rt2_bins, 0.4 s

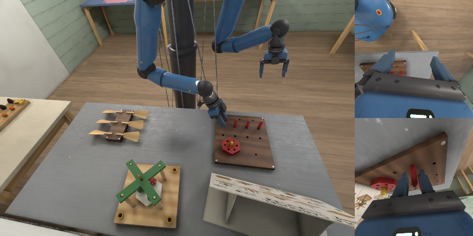R 343 -44 36, 41 29 -86, -58 82 0, 31. L 310 287 173, 19 6 -98, 73 66 18, 94. Base. Camera 717 -487 721, -59 28 -76, 51 86 -8

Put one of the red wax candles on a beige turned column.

0 128 128 128 128 128 128 254 128 128 128 128 128 128 0 128 128 128
